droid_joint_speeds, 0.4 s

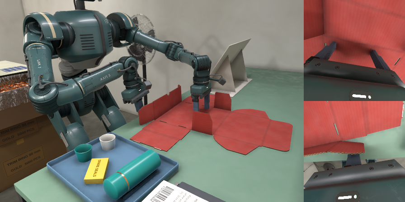R joints 52 28 -68 113 53 -95 70, 404 -55 38, 16 12 -98, 6 -99 -11, 0. L joints 65 25 -70 70 63 -87 44, 566 163 15, 7 0 -100, 5 -100 0, 106. Torso joints 331. Base. Camera 934 -671 401, -57 74 -35, 80 60 -3

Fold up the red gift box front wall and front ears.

[0.19, -0.27, 0.16, -0.84, 0.32, 0.15, -0.56, 1.00, 0.00, 0.00, 0.00, 0.00, 0.00, 0.00, 0.00, 0.04, 0.000, 0.000, 0.000, 0.000]
